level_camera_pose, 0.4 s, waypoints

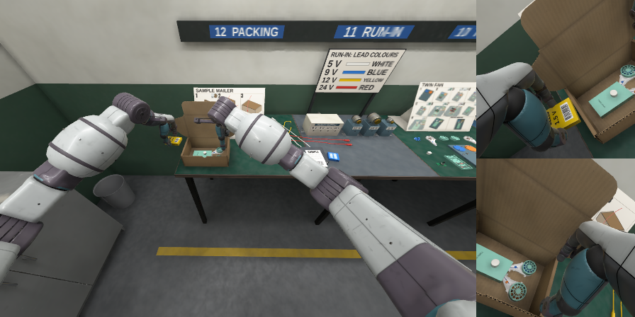R -69 509 620, 0 100 1, 5 -1 100, 52, tips 21 9 153, 21 108 155, 9 54 92. L -325 492 609, 0 100 -1, -12 -1 -99, 26, tips 22 -28 153, 22 -93 154, 9 -56 78. Base. Head 0 46. Camera 646, 0 72 69, 100 0 0
R483627405500600501505499600052t500500500i500500500m500500500 L419623402500600499488499401026t500500500i500500500m500500500 B500500500 E500500

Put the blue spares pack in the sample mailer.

R520624400500600500511500599051 L454628406499600499497499400010t501486497i502517497
